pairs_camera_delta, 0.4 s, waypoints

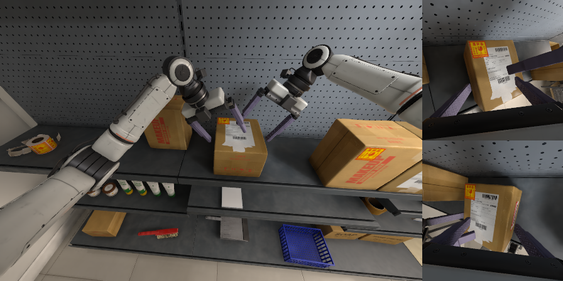R 161 -40 522, -49 67 56, 87 43 25, 128. L 50 -25 508, 50 54 68, 86 -24 -44, 128. Base. Head 5 41. Camera 1370, 0 -75 -66

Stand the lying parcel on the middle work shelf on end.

R: position x=-12 y=+14 z=+36 rotation rx=+0.8 ry=+0.4 rz=+0.0 | L: position x=+14 y=+15 z=+34 rotation rx=+0.4 ry=-0.1 rz=+0.1 | base forward=+0 left=+0 turn_left=+0.0 | head pan=-0.1 tilt=-0.1
